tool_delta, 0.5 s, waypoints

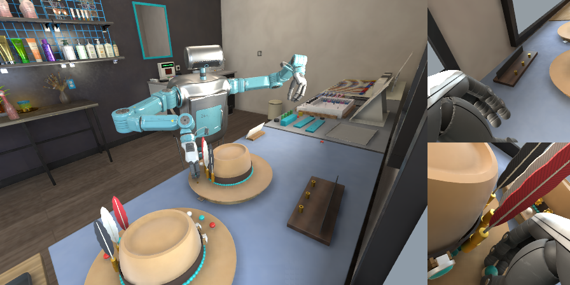R -106 470 676, 0 100 0, 12 0 -99, 10, tips 16 33 124, 25 57 126, 7 57 125. L 399 257 1018, -40 91 -13, -28 1 96, 25, tips 15 -27 124, 24 -66 126, 6 -67 125. Base. Camera 1320, -3 44 90, 100 6 0

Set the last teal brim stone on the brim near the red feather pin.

R500500501500500500505t500497500i500503500m500503500 L500500500500500500501t500500500i501500500m500500500 B500500500
